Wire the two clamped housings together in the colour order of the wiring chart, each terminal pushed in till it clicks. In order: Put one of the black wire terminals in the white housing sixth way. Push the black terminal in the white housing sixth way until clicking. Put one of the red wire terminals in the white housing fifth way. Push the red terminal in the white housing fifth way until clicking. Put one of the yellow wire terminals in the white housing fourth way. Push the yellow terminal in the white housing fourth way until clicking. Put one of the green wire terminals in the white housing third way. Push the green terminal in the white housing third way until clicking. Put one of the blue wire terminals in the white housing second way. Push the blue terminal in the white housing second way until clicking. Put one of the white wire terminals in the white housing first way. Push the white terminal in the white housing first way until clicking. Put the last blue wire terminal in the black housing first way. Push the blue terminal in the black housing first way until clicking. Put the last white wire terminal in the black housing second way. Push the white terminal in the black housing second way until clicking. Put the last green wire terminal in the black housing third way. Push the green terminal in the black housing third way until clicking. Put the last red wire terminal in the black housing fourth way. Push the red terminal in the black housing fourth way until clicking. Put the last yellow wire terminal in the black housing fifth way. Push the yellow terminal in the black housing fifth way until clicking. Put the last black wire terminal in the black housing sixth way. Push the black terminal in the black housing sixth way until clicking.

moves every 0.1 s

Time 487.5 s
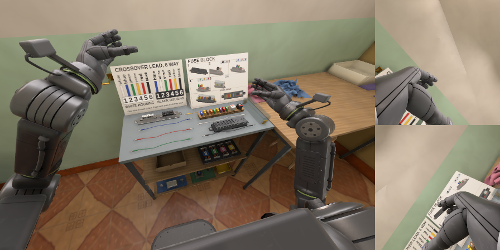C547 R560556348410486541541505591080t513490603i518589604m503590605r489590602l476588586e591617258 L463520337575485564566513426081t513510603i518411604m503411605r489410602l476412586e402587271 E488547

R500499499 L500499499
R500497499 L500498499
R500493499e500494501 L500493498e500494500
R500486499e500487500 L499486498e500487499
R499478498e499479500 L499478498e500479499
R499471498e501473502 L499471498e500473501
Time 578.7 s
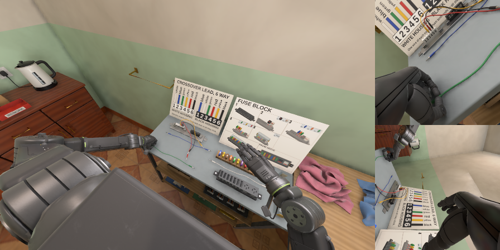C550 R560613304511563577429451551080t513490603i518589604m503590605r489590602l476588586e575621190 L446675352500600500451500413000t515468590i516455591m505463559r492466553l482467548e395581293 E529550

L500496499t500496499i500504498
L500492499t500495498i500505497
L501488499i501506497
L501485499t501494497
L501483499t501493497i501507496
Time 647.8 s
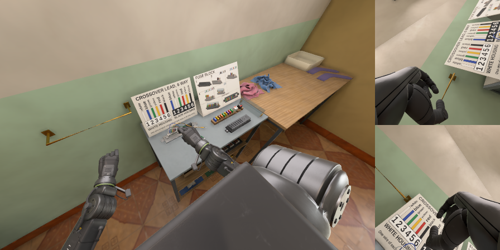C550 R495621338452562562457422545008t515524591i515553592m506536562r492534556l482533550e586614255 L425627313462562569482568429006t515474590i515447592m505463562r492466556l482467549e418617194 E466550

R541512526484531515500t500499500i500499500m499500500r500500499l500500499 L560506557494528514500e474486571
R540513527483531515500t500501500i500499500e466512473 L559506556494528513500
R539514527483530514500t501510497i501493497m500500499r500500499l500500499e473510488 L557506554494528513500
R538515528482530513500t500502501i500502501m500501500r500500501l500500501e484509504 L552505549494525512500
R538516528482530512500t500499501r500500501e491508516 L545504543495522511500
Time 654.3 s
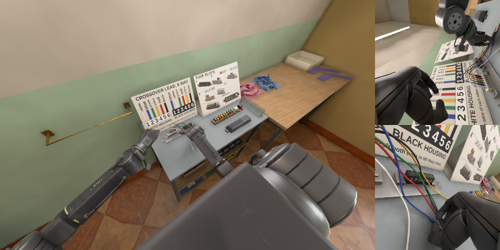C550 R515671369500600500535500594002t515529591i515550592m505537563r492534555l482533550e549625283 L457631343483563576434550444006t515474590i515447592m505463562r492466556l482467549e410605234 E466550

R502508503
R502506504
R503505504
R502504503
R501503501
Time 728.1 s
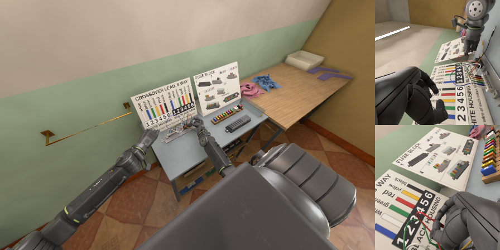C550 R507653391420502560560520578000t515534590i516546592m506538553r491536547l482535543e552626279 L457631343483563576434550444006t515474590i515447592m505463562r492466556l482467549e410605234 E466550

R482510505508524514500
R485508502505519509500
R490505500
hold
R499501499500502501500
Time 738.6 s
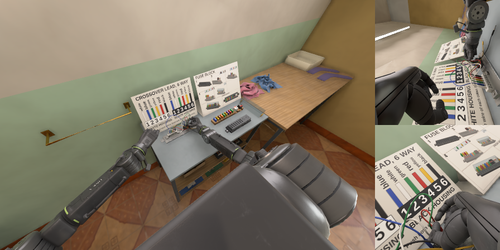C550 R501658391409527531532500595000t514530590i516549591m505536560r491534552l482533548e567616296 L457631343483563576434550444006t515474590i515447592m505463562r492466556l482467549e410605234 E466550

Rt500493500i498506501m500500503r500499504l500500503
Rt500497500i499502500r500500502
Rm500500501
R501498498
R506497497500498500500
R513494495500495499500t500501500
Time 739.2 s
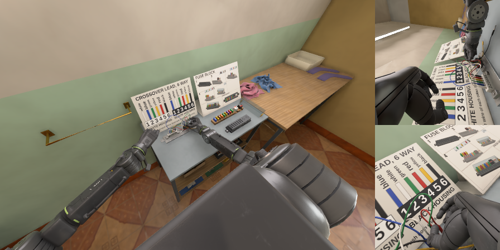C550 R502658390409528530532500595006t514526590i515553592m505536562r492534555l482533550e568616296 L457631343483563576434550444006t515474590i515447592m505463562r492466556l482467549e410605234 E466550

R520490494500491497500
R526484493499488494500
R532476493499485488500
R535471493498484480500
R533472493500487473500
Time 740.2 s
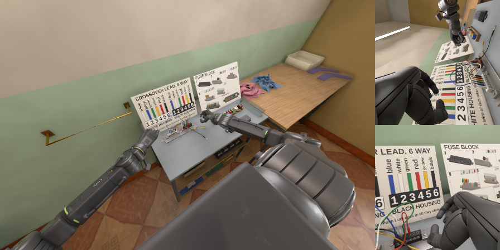C550 R522646387435575514507488599005t515527590i515553592m505536562r492534555l482533550e595592303 L457631343483563576434550444006t515474590i515447592m505463562r492466556l482467549e410605234 E466550

R516498497508504464500
R516504497509505464500
R517517497509505464500
R517527497508504466500
R515536497506503471500
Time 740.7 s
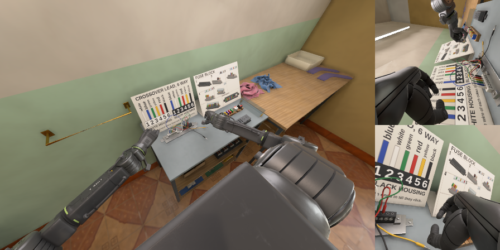C550 R530650386479594526503474596005t515527590i515553592m505536562r492534555l482533550e592596302 L457631343483563576434550444006t515474590i515447592m505463562r492466556l482467549e410605234 E466550

R512536497505503478500
R507526497
hold
R501505498
R500501498500500499500
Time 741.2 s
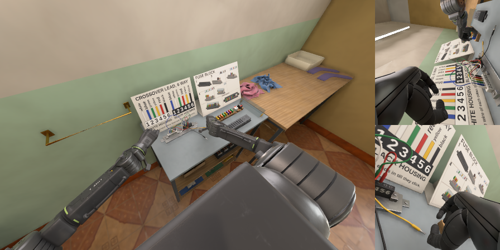C550 R534660386498595531500469595005t515527590i515553592m505536562r492534555l482533550e587603300 L457631343483563576434550444006t515474590i515447592m505463562r492466556l482467549e410605234 E466550

R500500499
R500499499
Ri500499500
R496505503493499499500t500501499i500498499
R491514508483498499500t500499500i500499500
R488522513477497498500t500502499i500498499
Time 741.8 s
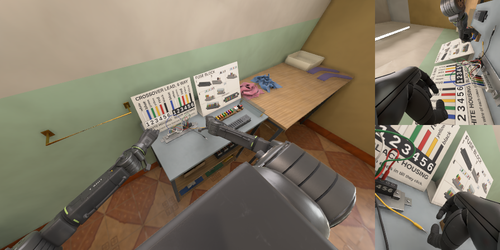C550 R533662387499597525499475597004t515527590i515552591m505536562r492534555l482533550e585602302 L457631343483563576434550444006t515474590i515447592m505463562r492466556l482467549e410605234 E466550

R487525513475496498500t501506498i501494498m500500498r500500498l500500498
R490523509481497499500t500500501i500500501m500500501r500500501l501500500
R493520505488498500500i500502501m500500501r500500501l500500501
R497516501
R499513499t500499500
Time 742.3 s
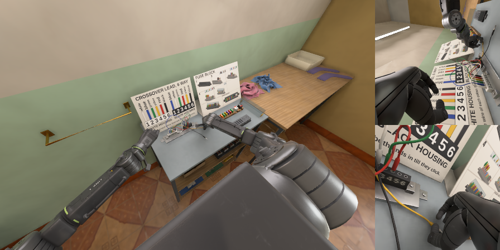C550 R530672390500600500495500600004t515528591i515551592m505536563r492534556l482533550e576602311 L457631343483563576434550444006t515474590i515447592m505463562r492466556l482467549e410605234 E466550

R500508499
hold
R499501499
hold
hold
hold
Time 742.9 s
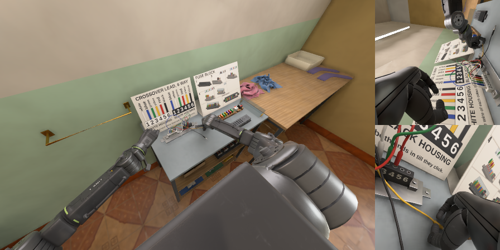C550 R530674390500600500495500600004t515528590i515552592m505536563r492534556l482533550e575603311 L457631343483563576434550444006t515474590i515447592m505463562r492466556l482467549e410605234 E466550

Rt500504500i500496500
Rt500505500i500495500
hold
Rt500503500i501495500
Rt500501500i500497500
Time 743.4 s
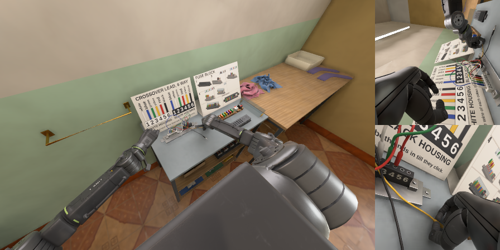C550 R530674390500600500495500600000t515532591i516547592m505536563r492534556l482533550e575603311 L457631343483563576434550444006t515474590i515447592m505463562r492466556l482467549e410605234 E466550

Rt500500499i500498499m500500499r500500499l501500499
Rt500503498i500497498m500500497r500500497l501500498
hold
Rt501505498i501496498m500500497l501500498
R500499499t501504498m500500497r500500498l500500498
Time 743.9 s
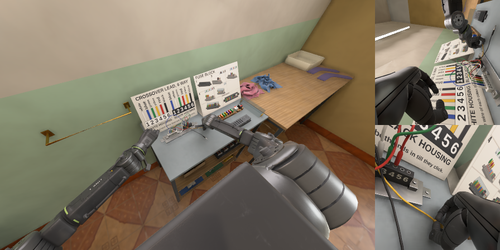C550 R530675390500600500495500600000t515532590i516546591m505536559r492534553l483533548e575603311 L457631343483563576434550444006t515474590i515447592m505463562r492466556l482467549e410605234 E466550

Rr500500498
Rm500500497r500500498l500500498
Rr500500498
hold
Rm500501498r500501498l500501498
R500496498t501510495i502490494m500501499r500501499l500501499
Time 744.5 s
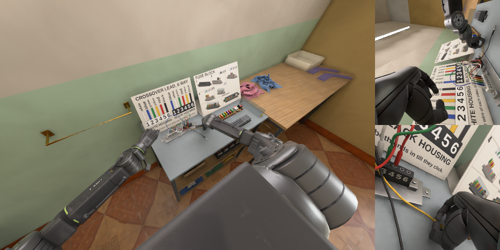C550 R530675390500600500495500600000t515532590i516546591m505537555r492534550l482534545e575603311 L457631343483563576434550444006t515474590i515447592m505463562r492466556l482467549e410605234 E466550

R500493498t503518489i504483488e503495503
R500489499t504521485i505480484m500500499r500501499l500501499
R500486499
R500484499t503521484r500501498
R500481499m500501499l500501499
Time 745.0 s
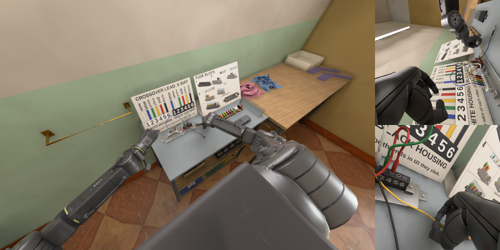C550 R530670390500600500495500600000t515534590i516545591m505537554r492535548l482535544e577601312 L457631343483563576434550444006t515474590i515447592m505463562r492466556l482467549e410605234 E466550

R500476497502497507500
R501470495504493517500
R501466492507491526500
R501464492508491532500
R499466492508496534500
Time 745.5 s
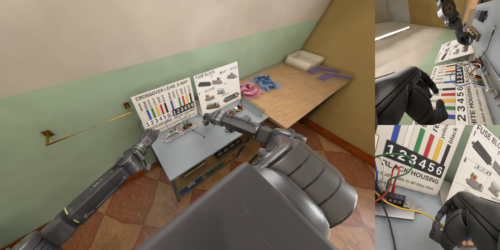C550 R529659389473596506488491599000t515534590i516545591m505538553r492535547l482536543e588594309 L457631343483563576434550444006t515474590i515447592m505463562r492466556l482467549e410605234 E466550

R498470493506502536500
R496476494504509535500
R495482495502514534500
R495488496501517533500
R495492497499519532500
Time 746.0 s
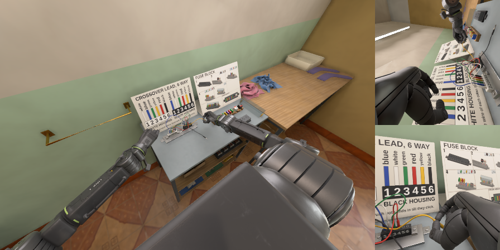C550 R526650387435574516508485599000t515534590i516545591m505538553r492535547l482536543e593597299 L457631343483563576434550444006t515474590i515447592m505463562r492466556l482467549e410605234 E466550

R493495498499520532500
R490498500498519533500
R486501501499518533500
R482504503499516534500
R477507505500516534500
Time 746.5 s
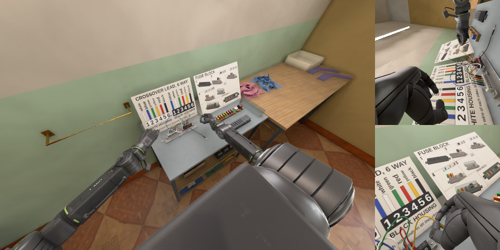C550 R520649389414539533536498593000t515534590i516545591m505538553r492535547l482536543e583612288 L457631343483563576434550444006t515474590i515447592m505463562r492466556l482467549e410605234 E466550

R474509507500516534500
R473511507502518532500
R472512507503521529500
R473513505503524525500
R475513503503526520500
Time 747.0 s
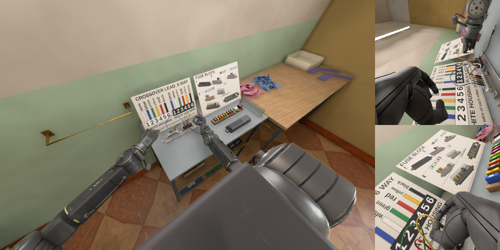C550 R510652393418502557557515581000t515534590i516545591m505538553r492535547l482536543e560623284 L457631343483563576434550444006t515474590i515447592m505463562r492466556l482467549e410605234 E466550

R479513501502525516500
R482511500501522512500
R487508500500516508500
hold
hold
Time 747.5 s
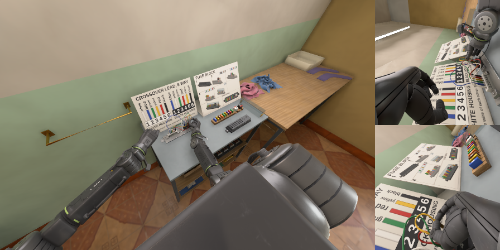C550 R505655394434491575572523566000t515534590i516545591m505538553r492535547l482536543e537626281 L457631343483563576434550444006t515474590i515447592m505463562r492466556l482467549e410605234 E466550

Rt504521484i505479483r500501499
hold
hold
R499501499
R498504498
R498505498
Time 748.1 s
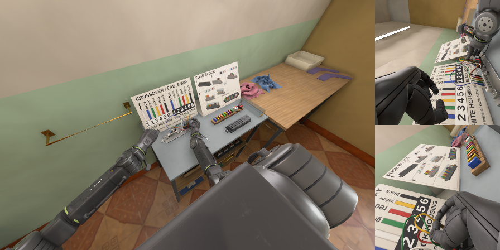C550 R505656394435491575572523565000t515534590i516545592m505538553r492536547l482536543e536626282 L457631343483563576434550444006t515474590i515447592m505463562r492466556l482467549e410605234 E466550

R499505499
R499504499
R500504499
R499504499
R500504498
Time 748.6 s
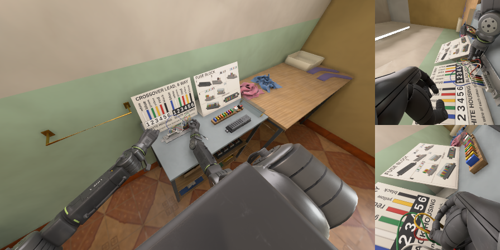C550 R505658394435491575572523565000t515534590i516545592m505538553r492536547l482536543e536625283 L457631343483563576434550444006t515474590i515447592m505463562r492466556l482467549e410605234 E466550

hold
hold
R500501499
hold
hold
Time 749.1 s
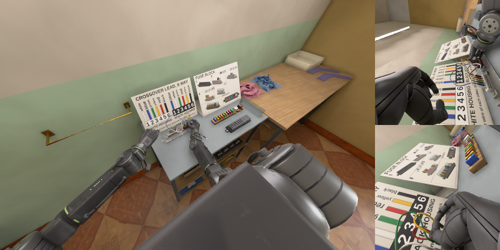C550 R504658394435491575572523566000t515534590i516545592m505538553r492536547l482536543e536625284 L457631343483563576434550444006t515474590i515447592m505463562r492466556l482467549e410605234 E466550

hold
R500501498500499499500t502519487i504482486m500500499
R500501498500497497500t502517489i504484488
R501501498500493494500t502515491i503485490
R501501498500488490500t501514491i503486491
